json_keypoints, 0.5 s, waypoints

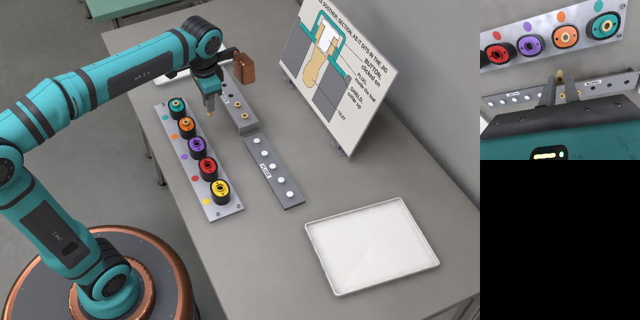R 423 265 967, 0 0 -100, -28 96 0, 17. Camera 407 -778 2003, 6 63 -78, 99 -13 -4
{"arm": {"points": [422.9, 265.1, 1087.4, 428.5, 247.6, 967.4, 418.2, 283.2, 967.4]}}

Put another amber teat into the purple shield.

{"arm": {"points": [377.5, 194.8, 1070.8, 380.7, 184.9, 950.9, 375.1, 204.1, 950.8]}}
